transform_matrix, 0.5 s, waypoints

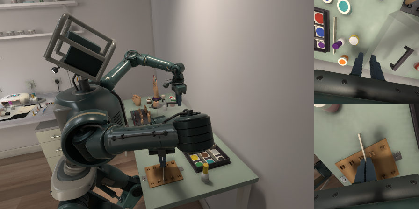R 291 -120 27, 0 0 -100, 97 -26 0, 2. L 496 197 161, 0 1 -100, -1 100 1, 18. Base. Camera 145 -714 596, 21 89 -41, 96 -26 -7
right matrix: 0.261 0.965 0.003 0.291 0.965 -0.261 0.004 -0.120 0.004 0.002 -1.000 0.027; gripper: 0.002
left matrix: -1.000 -0.011 0.002 0.496 -0.011 1.000 0.008 0.197 -0.002 0.008 -1.000 0.161; gripper: 0.018
base: 0.000 0.000 0.000

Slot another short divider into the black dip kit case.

right matrix: 0.426 0.905 0.000 0.321 0.905 -0.426 0.006 -0.107 0.005 -0.003 -1.000 0.067; gripper: 0.000
left matrix: -1.000 -0.006 0.009 0.496 -0.006 1.000 0.004 0.197 -0.009 0.004 -1.000 0.161
base: 0.001 0.000 0.000
